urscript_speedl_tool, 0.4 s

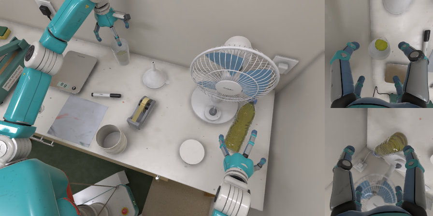R 254 629 135, 44 56 70, -85 0 53, 126, tips 0 -72 123, 73 0 123, 0 72 123, -73 0 123. L -208 591 609, 4 99 13, 47 10 -88, 110, tips 0 62 123, 62 0 123, 0 -62 123, -62 0 123. Camera 1660, -1 91 41, 100 1 0

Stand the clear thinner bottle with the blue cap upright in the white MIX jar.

speedl(in_tool([0.042, 0.005, 0.011, 0.08, -0.14, -0.42]), a=5) # right
rq_move(15) # right
set_thumb([0.000, 0.018, 0.000]) # right
set_index([-0.017, 0.000, 0.001]) # right
set_middle([0.000, -0.019, 0.002]) # right
set_ring([0.019, 0.000, 0.001]) # right
speedl(in_tool([0.000, 0.000, 0.000, 0.00, 0.00, 0.00]), a=5) # left
rq_move(32) # left
set_thumb([0.000, 0.000, 0.000]) # left
set_index([0.000, 0.000, 0.000]) # left
set_middle([0.000, 0.000, 0.000]) # left
set_ring([0.000, 0.000, 0.000]) # left
